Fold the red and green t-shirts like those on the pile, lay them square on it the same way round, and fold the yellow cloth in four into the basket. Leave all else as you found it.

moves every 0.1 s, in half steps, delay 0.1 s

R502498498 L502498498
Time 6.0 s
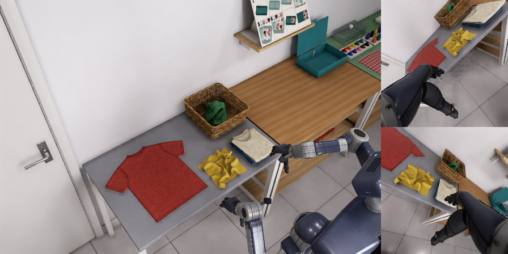C546 R606839520500600500456500590096t515488623i521606624m504606625r487607622l472604602e689806524 L548856461500600500544500410096t515512623i521394624m504394625r487393622l472396602e562857380

B501502500
B505506501
B511511503
B517517505
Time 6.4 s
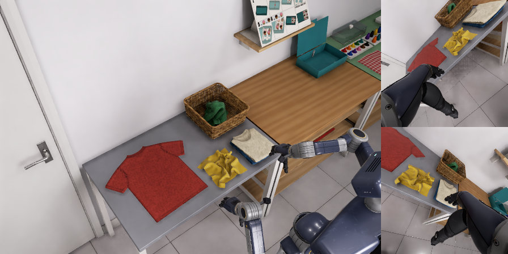C546 R602839520500600500456500590096t515488623i521606624m504606625r487607622l472604602e685806525 L544856461500600500544500410096t515512623i521394624m504394625r487393622l472396602e559857380

R496502502 B522523506
B526528506
B530533507
B534537509
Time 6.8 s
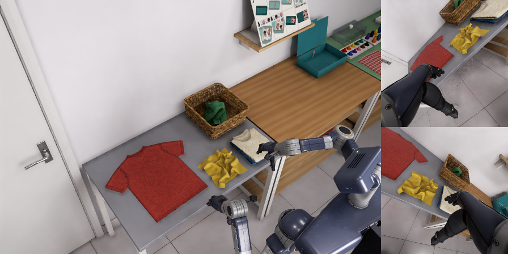C546 R585839524500600500454500589096t515488623i521606624m504606625r487607622l472604602e668806530 L529856464500600500546500411096t515512623i521394624m504394625r487393622l472396602e544857383

L500500498 B538541510
B541544510
B543547511
B545549512
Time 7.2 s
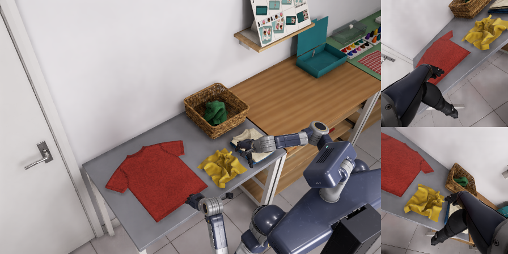C546 R556839529500600500451500587096t515488623i521606624m504606625r487607622l472604602e639806538 L502856467500600500549500413096t515512623i521394624m504394625r487393622l472396602e520857387

B547551512
B548552512
B548552513
B548551513
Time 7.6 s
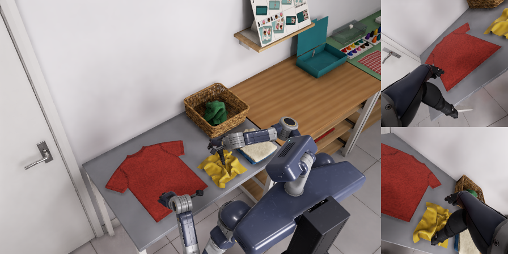C546 R518839534500600500447500585096t515488623i521606624m504606625r487607622l472604602e605806546 L466856469500600500552500415096t515512623i521394624m504394625r487393622l472396602e491857390

B547550512
B545549511
B543547511
B540544510
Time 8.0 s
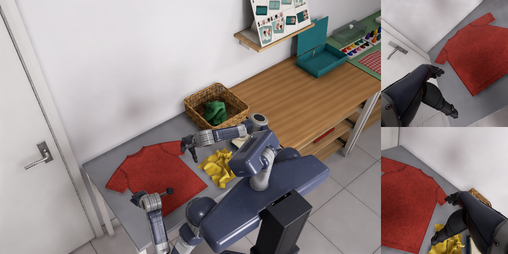C546 R489839537500600500445500583096t515488623i521606624m504606625r487607622l472604602e572806552 L440856471500600500555500416096t515512623i521394624m504394625r487393622l472396602e464857392

B537540510
B533536509
B529531507
B525526506
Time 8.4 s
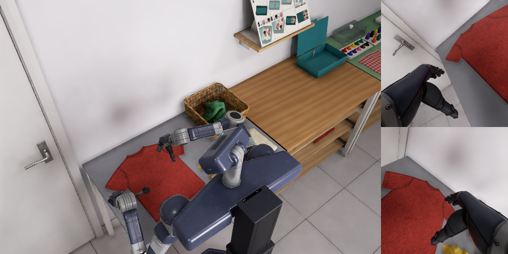C546 R465840538500600500443500582096t515488623i521606624m504606625r487607622l472604602e547806556 L417857471500600500557500418096t515512623i521394624m504394625r487393622l472396602e443857393

B521521505
B515516504
B510511503
hold
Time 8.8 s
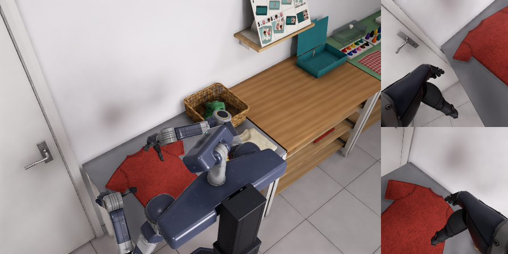C546 R454840539500600500442500581096t515488623i521606624m504606625r487607622l472604602e535806557 L407857471500600500558500419096t515512623i521394624m504394625r487393622l472396602e434857393

hold
hold
hold
hold
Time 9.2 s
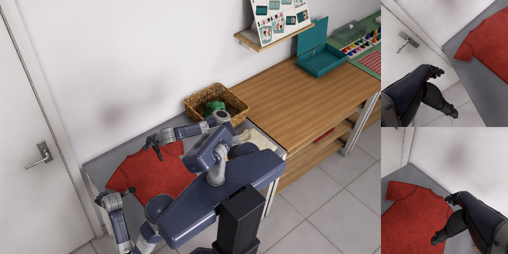C546 R454839539500600500442500581096t515488623i521606624m504606625r487607622l472604602e535806557 L407856471500600500558500419096t515512623i521394624m504394625r487393622l472396602e434857393

hold
hold
hold
hold
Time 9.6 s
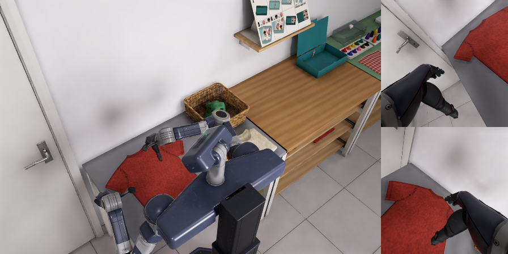C546 R454839539500600500442500581096t515488623i521606624m504606625r487607622l472604602e535806557 L407856471500600500558500419096t515512623i521394624m504394625r487393622l472396602e433857393

R506498504500498500500t500506501i500494501m500493500r500493500l500495503 L512498502500502500500t500494501i500506501m500507500r500507500l500505503
R508500510500494500500t500512501i500488501m500488500r500488500l500491505 L522500509500506500500t500489501i500512501m500512500r500512500l500509505
R513500521500488500500t500512501i500486501m500488500r500488500l501491504 L539500518500514500500t500488501i500514501m500512500r500512500l501509504
R521500529500482500500t500512500i500489500m500488500r500488500l501490504 L557500524500520500500t500488500i500511500m500512500r500512500l501510504
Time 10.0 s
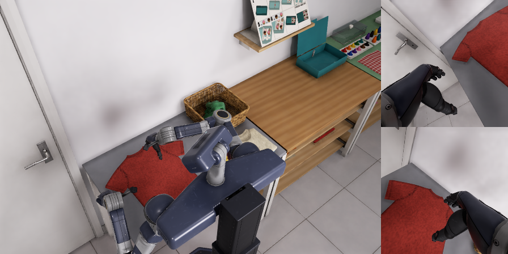C546 R455840541500600500438500578080t515499624i521593626m504595625r488595622l472596607e538807558 L411857473500600500554500416081t515501624i521407626m504405625r488405622l472404607e433858395

R525502537500476502500t500512500i500489500m500488500r500488500l500492503 L573500531500524500500t500488500i500511500m500512500r500512500l500508503
R526506541500472502500t500512500i500489500m500488500r500488500l500486502 L581500533500528500500t500488500i500511500m500512500r500512500l500514502e487502520
R526508543500472500500t500512500i500489500m500488500r500488500l500488500 L583502535500530500500t500488500i500511500m500512500r500512500l500513500e485500523
R526510541500472500500t500504500i500499500m500499500r500495500l500495499 L581504535500530500500t500489500i500510500m500511500r500511500l500510499e483502529
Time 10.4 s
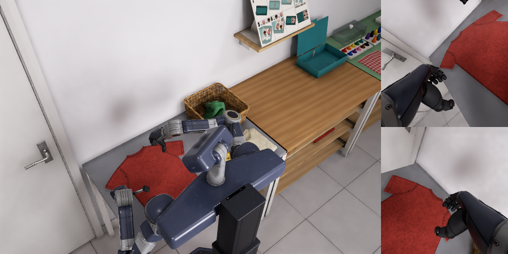C546 R460841550500600500424500564051t515514624i521579626m504580625r488580622l473580610e551811560 L427857480500600500536500407051t515487625i521421626m504420625r488420622l473420610e431858399

R526514541500472502500t501515498i500493499m500497499r500496500l500498500 L581506535500530500500t500492500i500505500m500505500r500505500l500503500e483502535
R524518543500472500500t500503500i500497500m500497500l500499500 L583508533500530500500t500498500i500504500m500504500r500503500l500502500e480502539
R524520543500470500500t500508499i500492499m500495500 L583508535502530500500t500501500m500501500e480500543
R524520541500470500500t499496500i500501500m500498500 L581510535502530500500t500495499i500505499m500503499
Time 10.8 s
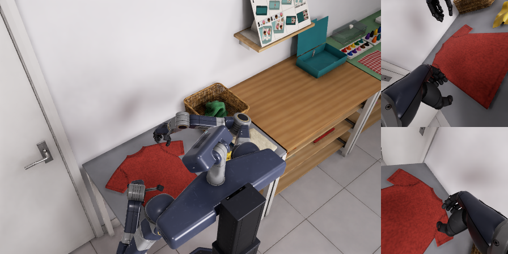C546 R466845561500600500410500544036t515523624i521572625m504575625r488576622l473578609e563815559 L447859489499600500511500401038t515481624i521428626m504427625r488426622l473425609e427858408

R524522541500470500500t500496500i500502500 L579510535500530500500t500498500i500500499m500501500r500501500
R522526539500470500500e530518491 L581512533500530498500i500499500
R522530539500468502500e526518491 L581514533500532498500
R522532541502468502500 L581516533502532500500
